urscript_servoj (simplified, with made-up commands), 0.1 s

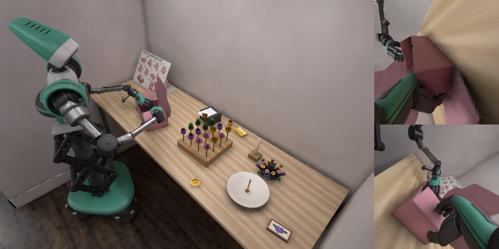R joints 34 47 -36 91 108 -61 -87, 491 -141 105, 27 36 -89, -8 93 36, 50, tips 15 14 125, 21 79 125, 4 80 125, -12 80 122, -28 82 110. L joints 8 28 -21 104 53 -45 -94, 512 119 29, 75 0 -66, 3 100 4, 0, tips 12 -37 124, 23 -49 124, 3 -49 124, -12 -50 121, -27 -49 109. Torso joints 315. Base. Camera 201 -1302 1026, 31 70 -64, 91 -41 -1
right: servoj([0.5852, 0.8261, -0.6290, 1.5935, 1.8795, -1.0650, -1.5105])
right: rq_move(122)
right: set_thumb([0.015, 0.014, 0.125])
right: set_index([0.021, 0.079, 0.125])
right: set_middle([0.004, 0.080, 0.125])
right: set_ring([-0.012, 0.080, 0.122])
right: set_little([-0.028, 0.082, 0.110])
left: servoj([0.1465, 0.4966, -0.3720, 1.8121, 0.9309, -0.7845, -1.6376])
left: rq_move(255)
left: set_thumb([0.012, -0.037, 0.124])
left: set_index([0.023, -0.049, 0.124])
left: set_middle([0.003, -0.049, 0.124])
left: set_ring([-0.012, -0.050, 0.121])
left: set_little([-0.027, -0.049, 0.109])
set_torso([0.315])
set_base([0.000, 0.000, 0.0000])

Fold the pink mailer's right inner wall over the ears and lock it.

right: servoj([0.5696, 0.7510, -0.6293, 1.5373, 1.8937, -1.0481, -1.5906])
right: rq_move(118)
right: set_index([0.021, 0.081, 0.125])
right: set_little([-0.027, 0.082, 0.110])
left: servoj([0.1447, 0.4937, -0.3765, 1.7843, 0.9459, -0.7638, -1.6658])
left: rq_move(254)
left: set_thumb([0.019, -0.065, 0.111])
left: set_index([0.020, -0.038, 0.119])
left: set_middle([0.005, -0.042, 0.121])
left: set_ring([-0.012, -0.046, 0.120])
left: set_little([-0.027, -0.048, 0.108])
set_base([0.000, 0.000, -0.0003])
